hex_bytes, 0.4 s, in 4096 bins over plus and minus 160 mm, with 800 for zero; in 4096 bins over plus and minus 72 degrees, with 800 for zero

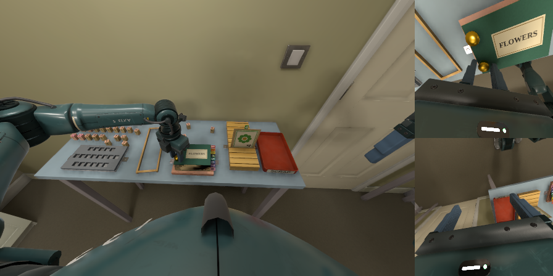R 394 223 163, 0 100 0, -100 0 5, 110. L -121 444 327, -1 100 -1, 83 0 -56, 31. Base. Head 3 46. Camera 1370, 0 72 70, 100 0 0

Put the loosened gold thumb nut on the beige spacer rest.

8008008008008008000007FE7FE808806804950D55800800800800800
